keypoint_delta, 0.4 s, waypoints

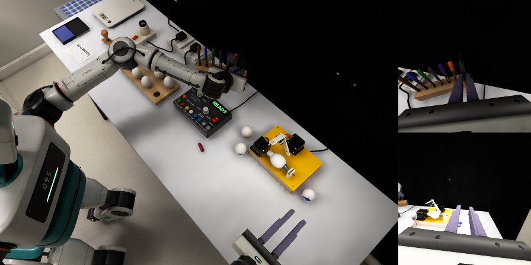R 200 787 184, 74 14 66, 66 7 -75, 25. L 104 872 755, 39 58 72, 88 0 -48, 9. Camera 979, -5 87 49, 100 6 0

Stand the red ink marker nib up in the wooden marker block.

R500500500 L515493540489521488497521483
